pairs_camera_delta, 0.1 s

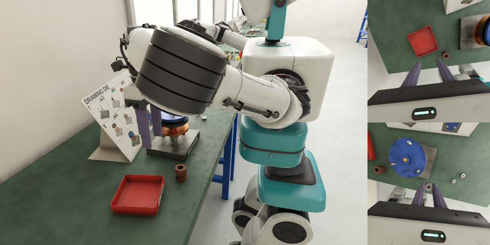R 38 -123 954, 5 88 47, 23 -47 85, 24. L -87 42 630, 5 88 47, 35 -45 82, 54. Base. Camera 1394, -5 -88 -47

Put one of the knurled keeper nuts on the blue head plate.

R: position x=-32 y=+19 z=-41 rotation rx=-1.5 ry=-23.1 rz=-11.9 grip=-24 | L: position x=+0 y=+0 z=+0 rotation rx=+0.1 ry=+0.0 rz=+0.0 | base forward=+0 left=+0 turn_left=+0.0
